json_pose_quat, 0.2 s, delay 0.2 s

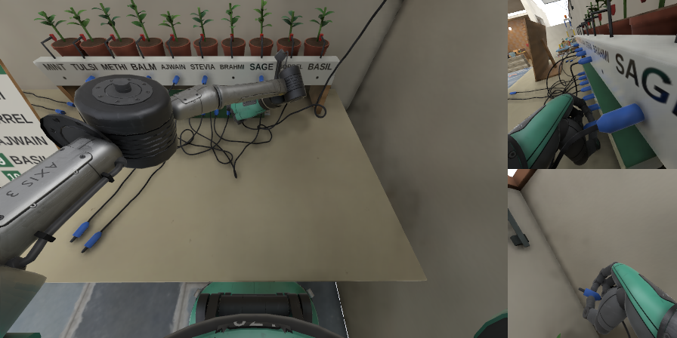R 584 -212 420, 91 -18 -38, -8 -96 27, 2, tips 19 34 106, 19 56 109, 6 46 63, -10 43 56, -22 42 51. L 652 43 31, 41 15 -90, 5 -99 -14, 2, tips 17 -35 106, 20 -57 109, 6 -45 62, -10 -44 56, -22 -42 51. Base. Head 0 43. Camera 171 1 408, 57 0 -82, 0 -100 0
{"right": {"position": [0.584, -0.212, 0.420], "rotation": [0.135, 0.830, 0.039, 0.541], "gripper": 0.002, "thumb": [0.019, 0.034, 0.106], "index": [0.019, 0.056, 0.109], "middle": [0.006, 0.046, 0.063], "ring": [-0.010, 0.043, 0.056], "little": [-0.022, 0.042, 0.051]}, "left": {"position": [0.652, 0.043, 0.031], "rotation": [0.073, -0.975, -0.010, -0.212], "gripper": 0.002, "thumb": [0.017, -0.035, 0.106], "index": [0.020, -0.057, 0.109], "middle": [0.006, -0.045, 0.062], "ring": [-0.010, -0.044, 0.056], "little": [-0.022, -0.042, 0.051]}, "base": [0.000, 0.000, 0.000], "head": [0.001, 0.750]}

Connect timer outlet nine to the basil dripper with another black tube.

{"right": {"position": [0.585, -0.213, 0.420], "gripper": 0.000, "thumb": [0.021, 0.045, 0.101], "index": [0.021, 0.045, 0.102], "middle": [0.006, 0.045, 0.062]}, "left": {"position": [0.663, 0.039, 0.031], "rotation": [0.072, -0.975, -0.007, -0.212], "gripper": 0.000, "thumb": [0.020, -0.057, 0.092], "index": [0.024, -0.034, 0.091], "middle": [0.006, -0.045, 0.063], "ring": [-0.010, -0.043, 0.056], "little": [-0.022, -0.042, 0.052]}}
